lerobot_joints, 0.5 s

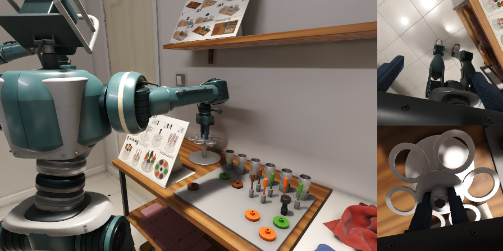R joints 94 54 -109 67 -82 77 -111, 537 -425 133, -1 0 -100, -84 -54 1, 25. L joints 124 49 -86 122 125 -102 78, 309 170 390, 0 0 -100, 0 -100 0, 110. Torso joints 465. Base. Camera -552 -432 511, 96 8 -28, 8 -100 -1
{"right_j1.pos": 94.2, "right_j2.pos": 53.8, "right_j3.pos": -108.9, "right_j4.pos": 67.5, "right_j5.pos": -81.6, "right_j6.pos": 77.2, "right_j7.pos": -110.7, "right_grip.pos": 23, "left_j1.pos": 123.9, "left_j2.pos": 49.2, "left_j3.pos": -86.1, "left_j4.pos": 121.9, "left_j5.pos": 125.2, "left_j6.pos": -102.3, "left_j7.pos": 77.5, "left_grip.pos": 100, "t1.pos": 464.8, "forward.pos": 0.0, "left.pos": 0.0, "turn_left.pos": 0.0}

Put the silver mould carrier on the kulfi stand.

{"right_j1.pos": 93.7, "right_j2.pos": 54.2, "right_j3.pos": -109.3, "right_j4.pos": 68.9, "right_j5.pos": -83.1, "right_j6.pos": 75.4, "right_j7.pos": -109.4, "right_grip.pos": 0, "left_j1.pos": 123.9, "left_j2.pos": 49.2, "left_j3.pos": -86.1, "left_j4.pos": 122.0, "left_j5.pos": 125.2, "left_j6.pos": -102.2, "left_j7.pos": 77.6, "left_grip.pos": 100, "t1.pos": 464.9, "forward.pos": 0.0, "left.pos": 0.0, "turn_left.pos": 0.0}
